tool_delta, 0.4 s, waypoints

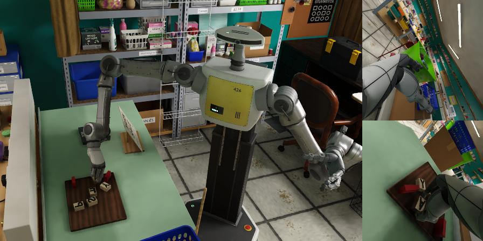R -351 1167 1295, -20 97 -14, 49 -2 -87, 25, tips 14 21 134, 16 77 135, 7 47 80, -11 43 71. L 495 731 896, -92 -12 -37, -33 -24 91, 104, tips 9 10 133, 25 -112 135, 6 -113 135, -11 -113 131. Base. Camera 1199, 3 53 85, 100 -6 0

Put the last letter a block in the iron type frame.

R500500500500500500483t501512498i502489498m500500496r500500497 L500500500500500500500 B500500500
